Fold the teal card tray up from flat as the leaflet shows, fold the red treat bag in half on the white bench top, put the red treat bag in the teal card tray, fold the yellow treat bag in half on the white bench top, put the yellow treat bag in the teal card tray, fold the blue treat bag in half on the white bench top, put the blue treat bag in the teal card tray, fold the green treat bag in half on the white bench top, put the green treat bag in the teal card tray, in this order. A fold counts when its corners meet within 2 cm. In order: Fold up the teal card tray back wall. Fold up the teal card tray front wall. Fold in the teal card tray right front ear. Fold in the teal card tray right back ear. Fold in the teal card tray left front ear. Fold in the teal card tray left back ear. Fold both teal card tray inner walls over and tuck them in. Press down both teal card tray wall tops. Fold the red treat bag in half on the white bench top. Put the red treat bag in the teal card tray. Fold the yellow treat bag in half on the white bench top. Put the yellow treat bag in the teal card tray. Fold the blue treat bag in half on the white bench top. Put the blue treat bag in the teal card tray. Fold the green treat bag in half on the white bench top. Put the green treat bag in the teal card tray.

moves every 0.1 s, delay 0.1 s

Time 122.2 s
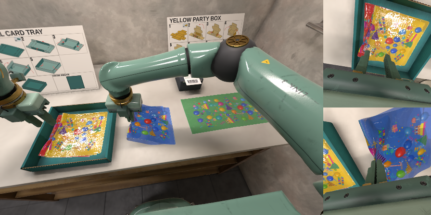C552 R467616319501600499600499507002e536546313 L399600308500600500599500511036e365545245 E492553

R498524497500497501500
R500513498
R500504500501499500500
R500500500
R500499499500500500500
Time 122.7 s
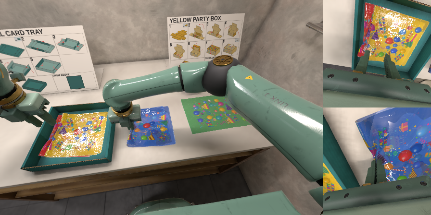C552 R465625318501600500599500512002e534551312 L399600308500600500599500511036e365545245 E492553

hold
hold
hold
hold
R496499499
R491498499
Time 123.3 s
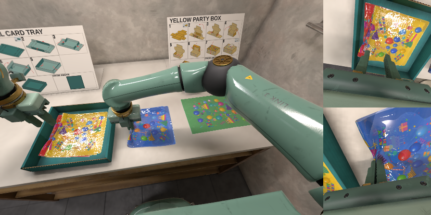C552 R465625318500600500599500511002e534551312 L399600308500600500599500511036e365545245 E492553

R489499498
R490501498
hold
hold
R500499500
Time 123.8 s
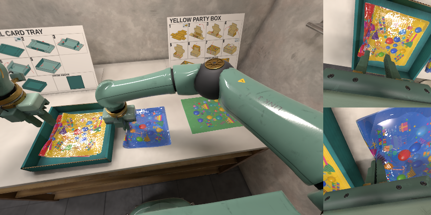C552 R461625318501600499599500511002e530551310 L399600308500600500599500511036e365545245 E492553

hold
hold
R498500499
R496499499500500500511
R496498499
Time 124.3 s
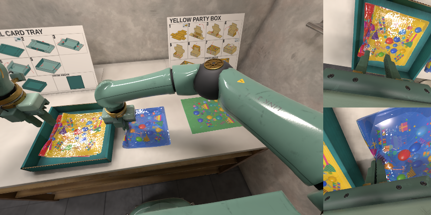C552 R460625318500600499599500511010e529551310 L399600308500600500599500511036e365545245 E492553

R498494500
R501475500
R506457500
R522458501
R539468502500500500520
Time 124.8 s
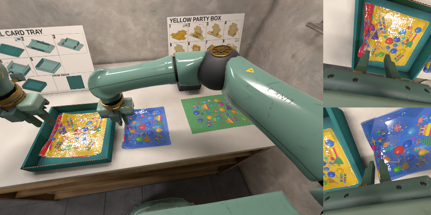C552 R464611318500600500599500512013e535542313 L399600308500600500599500511036e365545245 E492553

R549477504
R552484505499500500525 L503499500
R553490507 L515500502
R554494509e552497501 L529500505
R555497513499499499500e552501497 L535501507
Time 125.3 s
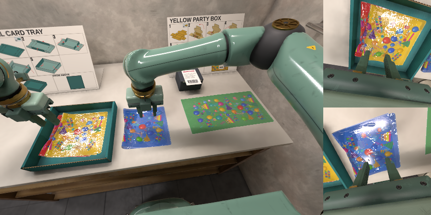C552 R492603322499600501599501512040e563535317 L405601310500600500599500511036e366546249 E492553

R554499516499498499504e549503494 L536502506
R553501517499497499500 L535503506
R553502517499497499500 L535503506
R553502518499498499500 L535503505
R553503518500498499503 L535504505
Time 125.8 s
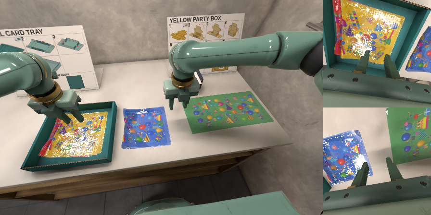C552 R520603331500600499599501516044e589537311 L425602313499600500599501511036e373548263 E492553

R553503517500497499500 L535506505
R552503517500497499500 L535507505
R552504516500498499500 L534506505
R552506515500498499500 L534507504
R552509512 L533511503
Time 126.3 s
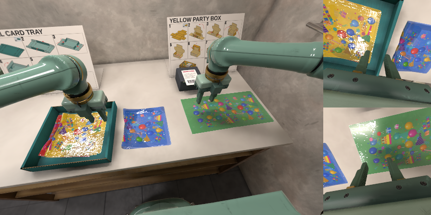C552 R549605341500600500598500521047e608540300 L444606316499600500599501511036e384551277 E492553

R552512509 L532514503
R552515507 L531517503
R548516505 L528517503
R529510502 L516511501
R509503500
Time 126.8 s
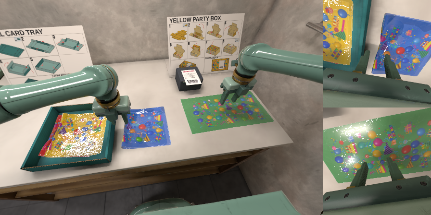C552 R574613345500600500598500522047e618543290 L459614318499600500599501511036e395556285 E492553

hold
hold
L503516500
L505532500500501500500e507525496
L503531500
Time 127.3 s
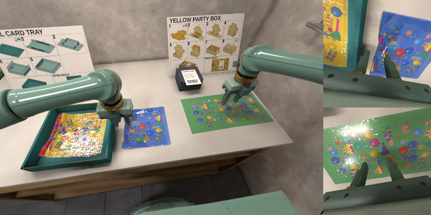C552 R574613345500600500598500521047e618543290 L460622318500600499599501510036e397561284 E492553

L501523500
L500512499
L500503499
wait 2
L500500500
L500501500
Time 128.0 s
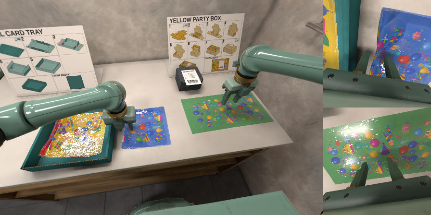C552 R574613345501600500598500521047e618543290 L460628318500600500599500510036e398566283 E492553

hold
L500501499
L500501499
L500501499
hold
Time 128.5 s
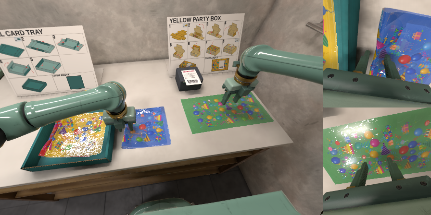C552 R574613345501600500598500521047e618543290 L460629318500600500599500510036e398566283 E492553

L500501500
L500501500500500500496
hold
L499501499500500500495
L498501499
L498501499500500500492
hold
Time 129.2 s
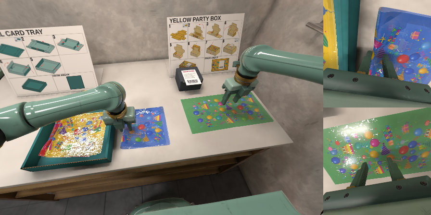C552 R574613345500600500598500521047e618543290 L460629318500600500599500510019e397566282 E492553

L499501500500500501494
L498501500
L498502499500500500493
L498501499500500500493
hold
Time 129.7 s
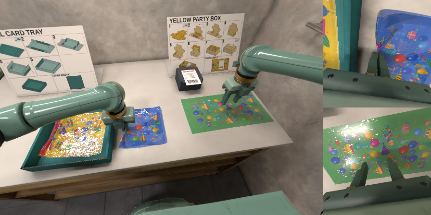C552 R574613345500600500598500521047e618543290 L459629318500600500599500510003e397566282 E492553

L499501500500500500495
hold
hold
L500501499
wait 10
L498479499
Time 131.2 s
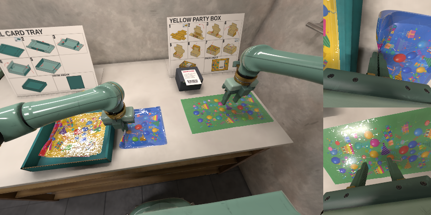C552 R574613345500600500598500521047e618543290 L459629318500600500600500510002e397566282 E492553

L495458499
L488452499
L479457499
L466469498
L456481497
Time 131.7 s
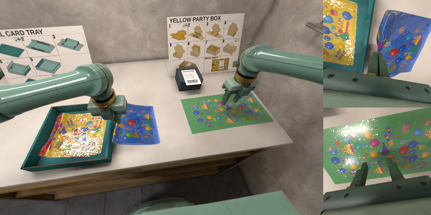C552 R574613345500600500598500521047e618543290 L452609318500600501599500510002e388552280 E492553

L451491496
L450497496
L450501495
L450503494
L451507494
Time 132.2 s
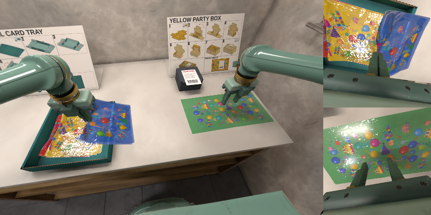C552 R574613345500600500598500521047e618543290 L425606315501600500599499510002e373549262 E492553

L452512494
L456519495
L460525496
L469525496
L477521497
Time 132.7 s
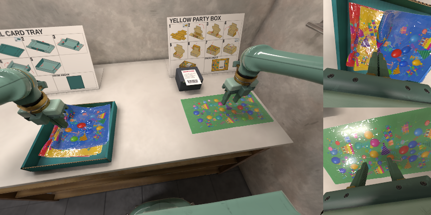C552 R574613345500600500598500521047e618543290 L401616313500600500599500510002e367552249 E492553

L482519498
L486519498
L492512499
hold
L500499499
